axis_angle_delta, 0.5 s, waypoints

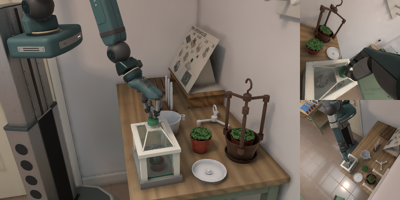R 531 -228 219, 0 0 -100, 89 -46 0, 0, tips 16 37 123, 17 53 123, 7 44 66. Base. Camera 679 -990 652, -18 88 -43, 98 17 -5

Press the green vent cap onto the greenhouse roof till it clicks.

position: -0.1 0.0 0.3; rotation: -0.32 0.71 0.63 0.4; gripper: 2.6; thumb: -0.1 -2.0 0.1; index: -0.2 2.4 0.2; middle: 0.0 0.0 0.7
base: 0.0 0.0 0.0
